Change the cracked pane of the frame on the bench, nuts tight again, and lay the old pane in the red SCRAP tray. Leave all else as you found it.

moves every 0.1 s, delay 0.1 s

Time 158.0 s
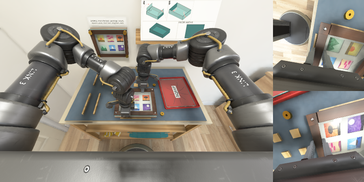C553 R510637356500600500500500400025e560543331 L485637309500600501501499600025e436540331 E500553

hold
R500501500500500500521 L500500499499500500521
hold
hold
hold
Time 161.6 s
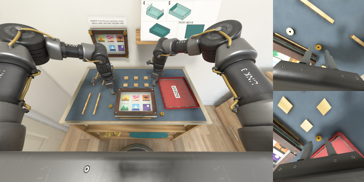C553 R535637376500600500551500586040e569541331 L453637355500600500469500595040e407540327 E500553

R500521501e497518502 L501521500
R500518500e498515501 L500518500
R500513500e498512500 L500513500
R500509499500500500500e498507500 L500509499
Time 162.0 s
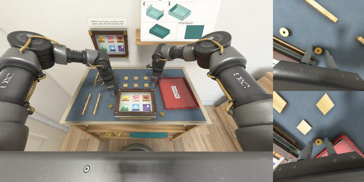C553 R535645376500600500551500586040e569548331 L453646355500600500469500595040e408546328 E500553

hold
hold
R500499499500500500460 L500500499500500500460
hold
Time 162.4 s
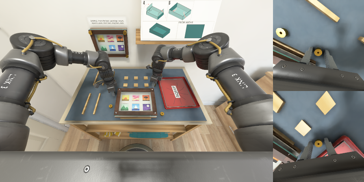C553 R535646376500600500551500586040e568547332 L453646355500600500469500595040e408545328 E500553

hold
hold
hold
hold
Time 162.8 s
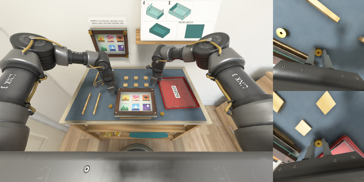C553 R535646376500600500551500586022e568547332 L453646355500600500469500595022e408545328 E500553

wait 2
R500494500 L500494500
R500487500500498500500 L500486500500499500500
R500473500500488500500 L500472500500493500500
R500462498500474500500 L501462499500485500500
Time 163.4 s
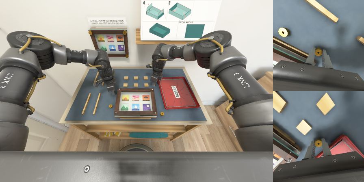C553 R535641376500600500547500588022e569543331 L453641355500600500466500594022e407542327 E500553

R498456493500460500500e506465495 L505457500500475500500
R494459484500450500500e509464493 L510460500500469500500
R489472472500443500500 L519472501500466500500e512485501
R487487462500441500500 L526487501500465500500e523489504
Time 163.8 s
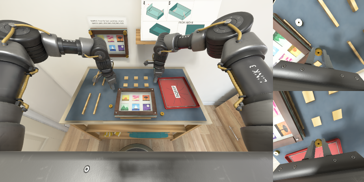C553 R533627371500600501488499599022e572530329 L457627355500600500434500575022e408535327 E500553

R485500459499441500500 L528500501500465500500e527497506
R486506463499445500500 L525506501500466500500e523505506
R490511475499457500500 L517511501500474500500
R493512485500470500500 L509512501500482500500
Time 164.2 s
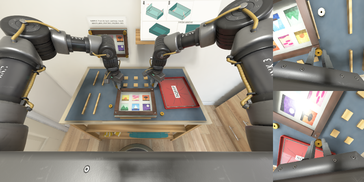C553 R528628357500600500426500567022e571523327 L466628356500600500409500541022e416536329 E500553

R498508494500485500500 L503508500500491499500
R499504498500494500500
L500500500500499500500
hold
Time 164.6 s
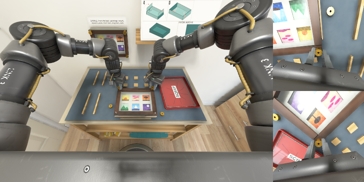C553 R528630356500600500417500556022e570524328 L467630356500600500406500534022e417538329 E500553

R500499500 L500500500
hold
hold
R500500499 L500501499
R500502499 L500503499
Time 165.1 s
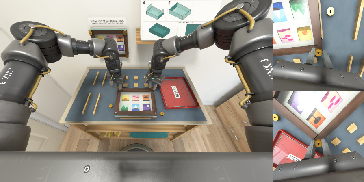C553 R528630356500600500418500557022e570524327 L467630356500600500406500533022e417538329 E500553

R500504499 L499505499
R500506500 L499506500
R500506500 L500506500
R500505500 L500505500
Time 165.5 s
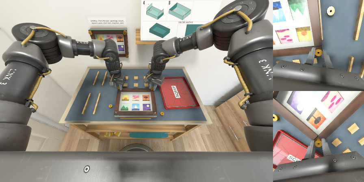C553 R528632355500600500418500557022e570526328 L467632356500600500406500533022e417539329 E500553

L500503500
hold
hold
R500501500500523500500 L500501500500523500500
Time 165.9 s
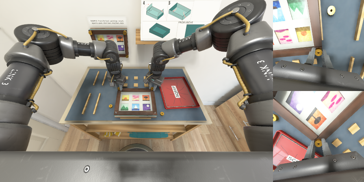C553 R528633356500600500418500557022e570526328 L467633356500600500406500533022e417540330 E500553

R500501500500546500500 L500501500500546500500e503489499
R500501500500562500500 L500501500500561500500
R500501500500564500500 L500501500500563500500
R500501500500564500500 L500501500500564500500
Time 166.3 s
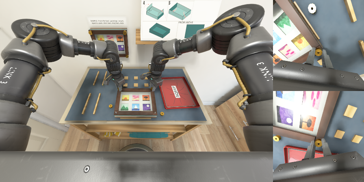C553 R528633356500600500462500592022e572529329 L467633356500600500439500579022e419537329 E500553

R500501500500564500500 L500501500500564500500e506485498
R500501500500564500500 L500501500500564500500
R500501499500564500500 L500501500500564500500
R500501499500564500500 L500501500500563500500e503494499
